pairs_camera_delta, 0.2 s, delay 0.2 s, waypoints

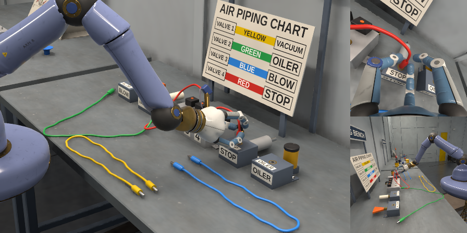R 167 35 1488, 75 15 65, 59 31 -75, 21, tips 0 -23 146, 16 10 147, -9 11 144. Base. Camera 714, 1 -92 -40

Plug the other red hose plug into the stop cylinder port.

position x=+0 y=+1 z=+0 rotation rx=+0.3 ry=+0.2 rz=-0.3 grip=+5 thumb thumb_x=+0 thumb_y=+0 thumb_z=+0 index index_x=+0 index_y=-1 index_z=+0 middle middle_x=-7 middle_y=-1 middle_z=+2 | base forward=+0 left=+0 turn_left=+0.0
